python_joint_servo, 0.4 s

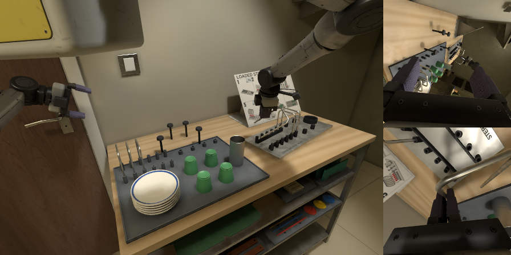R joints 63 61 -102 88 65 -42 -62, 504 -432 157, 26 1 -97, -95 -20 -26, 5. L joints -33 0 25 136 69 -73 21, 277 248 266, 65 -61 -45, 24 -39 89, 94. Torso joints 578. Base. Camera -270 -334 474, 86 25 -45, 25 -97 -6
right.servo_j([1.106, 1.072, -1.777, 1.536, 1.140, -0.738, -1.077])
right.gripper.move(0.005)
left.servo_j([-0.576, -0.002, 0.443, 2.378, 1.204, -1.265, 0.366])
left.gripper.move(0.094)
torso.move(0.578)
base.move(0.000, 0.000, 0.000)

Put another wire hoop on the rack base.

right.servo_j([1.149, 1.007, -1.850, 1.587, 0.788, -0.923, -0.918])
right.gripper.move(0.000)
left.servo_j([-0.576, -0.001, 0.443, 2.378, 1.204, -1.266, 0.367])
